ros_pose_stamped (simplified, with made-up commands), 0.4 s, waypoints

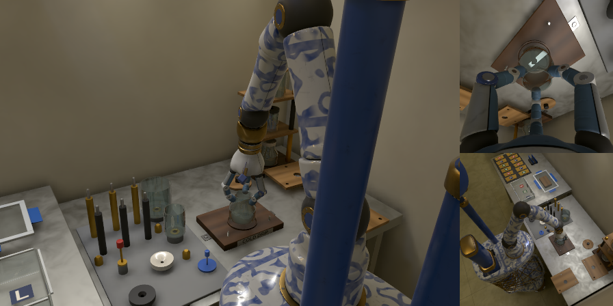R 436 -86 105, 10 -1 -99, 96 28 9, 43, tips 0 -29 146, 26 15 145, -25 14 146. Base. Camera -299 462 676, 75 -51 -43, -55 -84 3
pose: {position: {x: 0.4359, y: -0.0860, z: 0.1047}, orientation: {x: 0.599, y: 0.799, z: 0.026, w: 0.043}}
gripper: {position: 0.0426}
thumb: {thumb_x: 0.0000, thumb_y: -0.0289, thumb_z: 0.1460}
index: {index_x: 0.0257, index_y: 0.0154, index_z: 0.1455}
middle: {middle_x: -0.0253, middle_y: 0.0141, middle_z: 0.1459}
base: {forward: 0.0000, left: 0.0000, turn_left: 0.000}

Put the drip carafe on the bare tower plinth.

pose: {position: {x: 0.4359, y: -0.0867, z: 0.0944}, orientation: {x: 0.599, y: 0.799, z: 0.026, w: 0.043}}
gripper: {position: 0.0284}
thumb: {thumb_x: 0.0000, thumb_y: -0.0150, thumb_z: 0.1406}
index: {index_x: 0.0075, index_y: 0.0052, index_z: 0.1376}
middle: {middle_x: -0.0068, middle_y: 0.0026, middle_z: 0.1369}
base: {forward: 0.0000, left: 0.0002, turn_left: 0.000}
